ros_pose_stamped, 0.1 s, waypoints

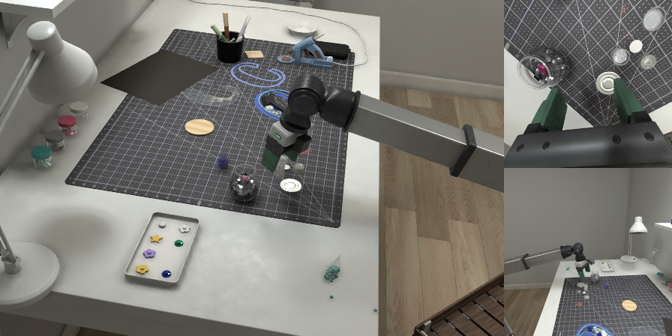R 641 684 98, 21 11 -97, 20 -98 -7, 68. Camera -242 1447 896, 64 -50 -58, -57 -82 6
pose: {position: {x: 0.6409, y: 0.6836, z: 0.0979}, orientation: {x: -0.988, y: -0.097, z: -0.109, w: 0.047}}
gripper: {position: 0.0678}

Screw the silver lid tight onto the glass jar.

pose: {position: {x: 0.6333, y: 0.6645, z: 0.0729}, orientation: {x: -0.998, y: -0.058, z: -0.030, w: 0.015}}
